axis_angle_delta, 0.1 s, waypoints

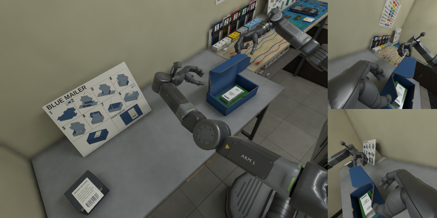R 487 -375 992, -29 80 -53, 93 37 4, 45, tips 15 17 125, 24 77 126, 6 77 125, -10 40 66, -22 39 60. L 574 -87 990, -67 -51 -53, -59 81 -4, 45, tips 15 -17 124, 24 -77 125, 6 -77 125, -10 -40 66, -21 -39 60. Base. Camera 232 480 1575, 49 -42 -76, -77 -63 -14

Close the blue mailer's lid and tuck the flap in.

right position: 0.7 2.5 -0.7; rotation: -0.63 -0.78 -0.02 0.3; gripper: 4.4; thumb: 0.0 0.0 0.0; ring: 0.0 0.1 0.0; little: 0.0 0.1 -0.1
left position: -0.8 -2.4 -0.7; gripper: 4.5; thumb: 0.0 0.0 0.0; middle: 0.0 0.0 0.0; ring: 0.0 0.0 0.0; little: -0.1 0.0 -0.1
base: 0.0 0.0 0.0
